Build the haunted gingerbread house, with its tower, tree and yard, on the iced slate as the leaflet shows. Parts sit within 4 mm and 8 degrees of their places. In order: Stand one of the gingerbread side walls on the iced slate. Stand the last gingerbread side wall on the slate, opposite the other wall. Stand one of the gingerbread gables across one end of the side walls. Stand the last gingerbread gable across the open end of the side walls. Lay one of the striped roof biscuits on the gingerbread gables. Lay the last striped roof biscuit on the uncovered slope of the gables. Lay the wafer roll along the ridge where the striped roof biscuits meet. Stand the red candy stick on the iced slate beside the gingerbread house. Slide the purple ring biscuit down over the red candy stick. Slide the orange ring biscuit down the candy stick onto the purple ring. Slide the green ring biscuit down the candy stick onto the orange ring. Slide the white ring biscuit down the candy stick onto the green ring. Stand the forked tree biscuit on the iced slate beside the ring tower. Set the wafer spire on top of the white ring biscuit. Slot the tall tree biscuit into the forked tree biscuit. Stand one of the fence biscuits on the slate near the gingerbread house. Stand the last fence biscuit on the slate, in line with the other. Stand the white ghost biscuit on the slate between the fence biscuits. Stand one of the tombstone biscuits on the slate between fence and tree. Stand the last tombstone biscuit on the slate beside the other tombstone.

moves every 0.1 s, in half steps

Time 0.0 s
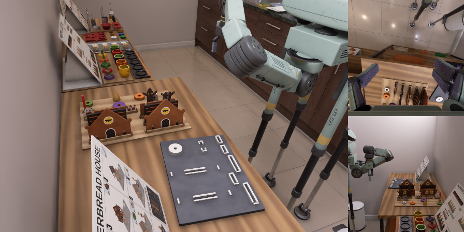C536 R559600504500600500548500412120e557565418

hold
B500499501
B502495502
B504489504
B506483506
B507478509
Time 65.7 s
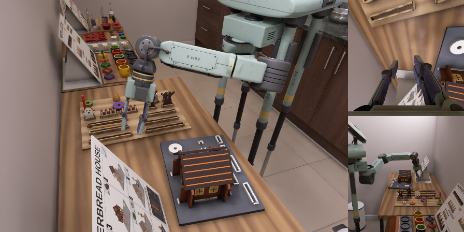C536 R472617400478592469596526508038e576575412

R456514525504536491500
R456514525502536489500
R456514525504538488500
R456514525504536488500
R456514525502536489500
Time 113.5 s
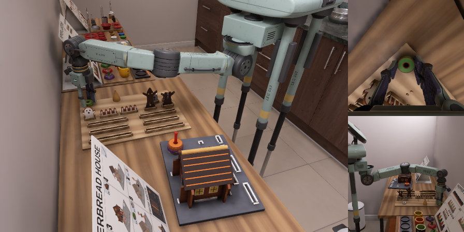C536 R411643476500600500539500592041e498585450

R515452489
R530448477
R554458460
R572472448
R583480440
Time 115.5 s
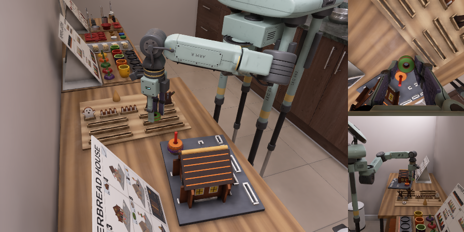C536 R492618418499600500539500592041e579570414

R580482441
R576486443
R563496454
R543508469
R520522485
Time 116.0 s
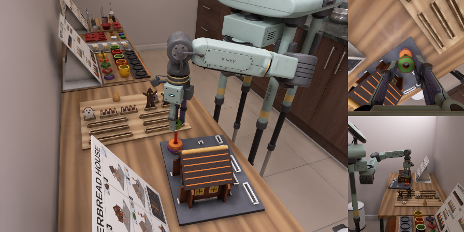C536 R508617406499600500539500592041e596573416

R506530495
R500520500
R500506500
hold
R500500500
R500502500
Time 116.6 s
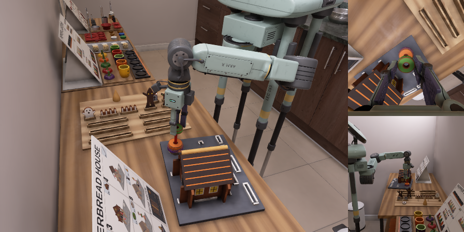C536 R508620405500600500539500592041e597575415

R500508500
R500516500
R500520500
R500520500
R500528500
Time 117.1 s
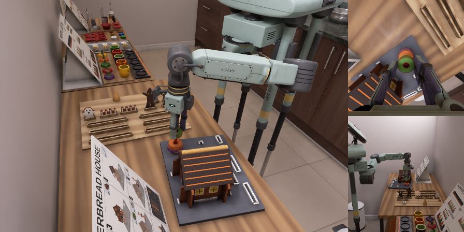C536 R508625405500600500539500592041e597576415

R500538500
R500542500
R500536500
R500524500
R500514500
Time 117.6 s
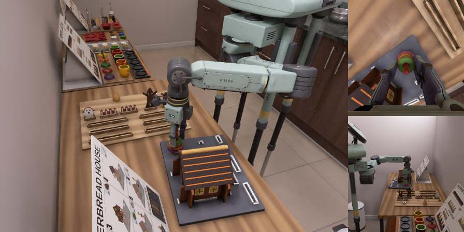C536 R508634405500600500539500592041e598581414

hold
R500500500498500499512
hold
hold
R500500500
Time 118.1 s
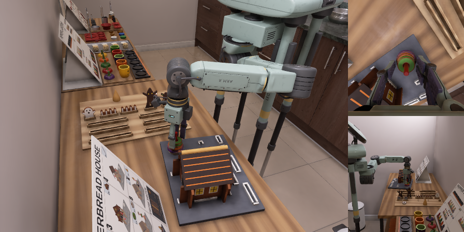C536 R508634405501600500539500592053e598581414

hold
hold
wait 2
R499484502
R498462503
R494434515
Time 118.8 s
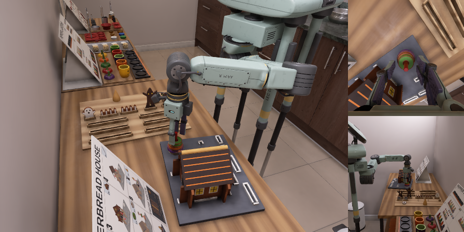C536 R508629406500600500539500592053e597579414

R492418533
R485422557
R479442580
R475466597
R472488600503500499496
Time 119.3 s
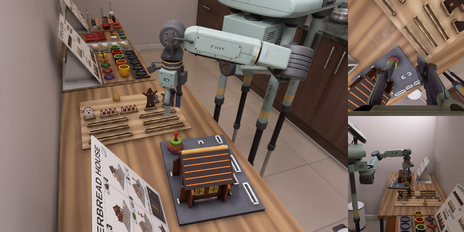C536 R503613426500600499539501592053e592568417

R471498606
R471502606e446504490
R471504609e438508488
R471506609e426508490
R469504608e419506495
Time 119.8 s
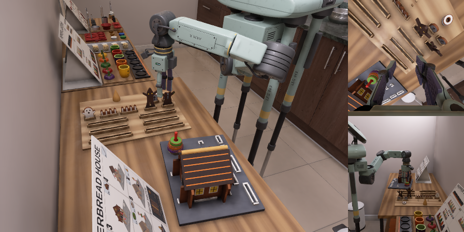C536 R496613452501600500539500592049e577566415

R472504604e418500502
R472504604e409506505
R471504609e403500513
R472510604e400506518
R472516600e399512523
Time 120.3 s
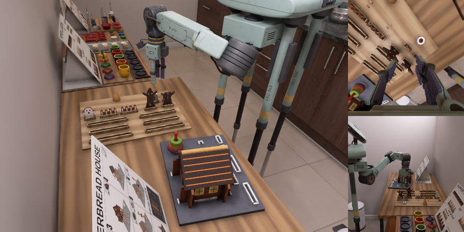C536 R487615483501600500539500592049e551567418

R476526581e421508523
R482536565e438510520
R488546545e445536509
R491556535e452550503
R493564524e467540502
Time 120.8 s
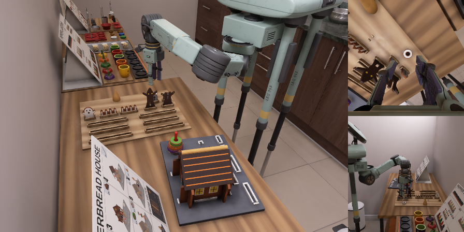C536 R483626497501600500539499592049e533573422

R497564515e481528499
R498552506e491522496
R499542502e495518497
R500524500e499510497
Re501504498
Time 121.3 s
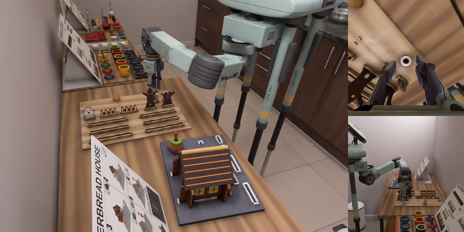C536 R483639499501600501539499592049e530579422

hold
hold
R500514500
R500528500
R499530502
R499524502
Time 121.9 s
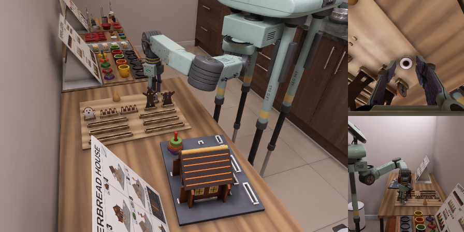C536 R483643499501600501539499592049e529581422

R500512500
hold
hold
R500500500499500502483
hold
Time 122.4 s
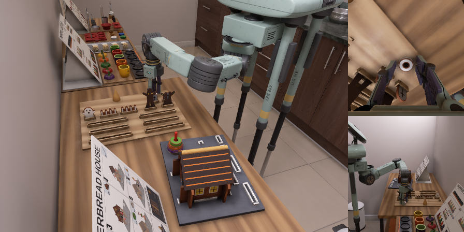C536 R483645499500600500539500592049e529581422

hold
hold
hold
hold
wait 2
R500484500
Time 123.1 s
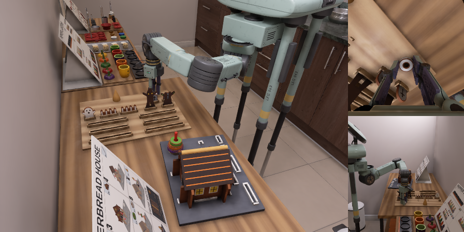C536 R483645499500600500539500592034e529581422

R500464500
R501436496
R504412488
R508404471
R513412453e543480486
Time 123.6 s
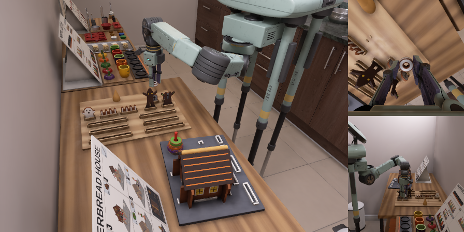C536 R484626496499600500539500592034e534573422

R518432432
R523448414
R527468402
R529482398e589508474
R526490399e595494483
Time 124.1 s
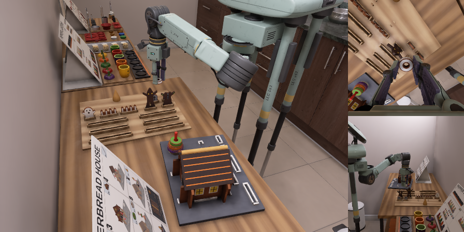C536 R490614474499600501539500592034e554575414

R528490396e594496487
R530490397e590490496
R529490398e580496500
R527490397e570504500
R527492397e569490509
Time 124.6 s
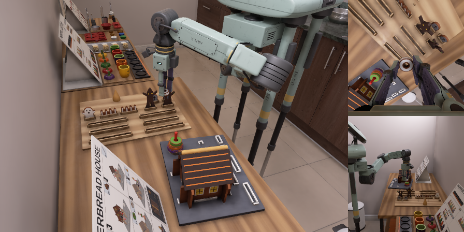C536 R497611449500600501539499592034e578575412

R527492397e561488510
R529488398
R529490398e542496510
R529494398e539484515
R525500411e528492509
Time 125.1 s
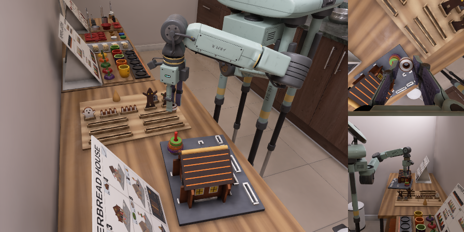C536 R505608418500600501539499592034e592572415

R520514426
R512536447
R507552468
R505550486
R501540496
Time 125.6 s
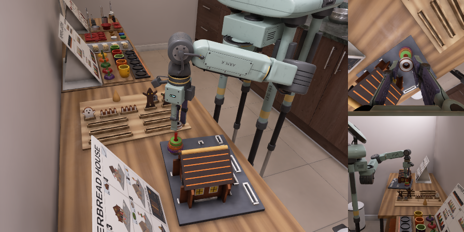C536 R508616406500600501539499592034e596578414

R500522500
hold
hold
hold
R497508501
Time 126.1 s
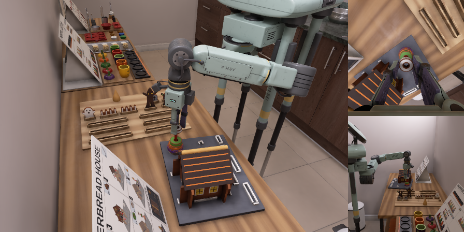C536 R509620405500600500539500592034e596579414

R497518501499500497500
R500522500
R500524500
R500532500
R500536500
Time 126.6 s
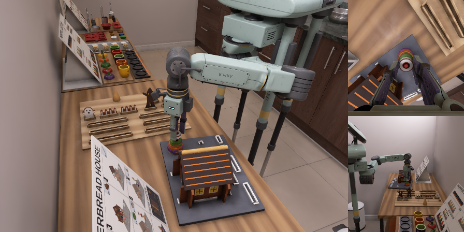C536 R508628406501600500539500592034e596582413

R500530500
R500516500
hold
R500500500500500500512
hold
